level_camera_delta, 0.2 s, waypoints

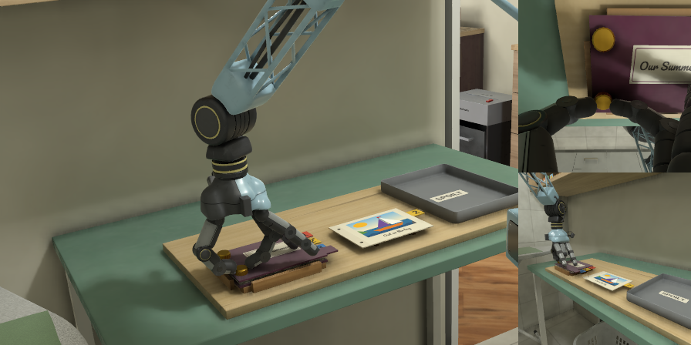R -76 518 1058, 1 100 0, 92 -1 40, 16, tips 0 -22 158, 30 117 164, 0 17 160, -30 126 156. Camera 574, -3 31 95, 100 9 0

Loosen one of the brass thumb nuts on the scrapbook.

R499501499499448501485t500509495i500501500m500484491r500500500
